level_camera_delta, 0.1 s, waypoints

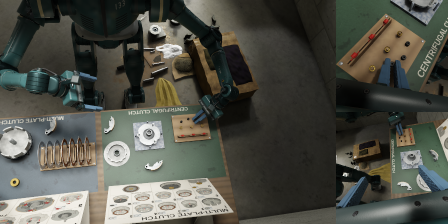R -143 928 430, 72 67 18, 25 -2 -97, 110. L 282 1189 446, -54 77 -34, -53 0 85, 9. Base. Camera 2036, 12 92 37, 99 -13 0

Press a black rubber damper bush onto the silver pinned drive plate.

L500500500500500500491 B500500500
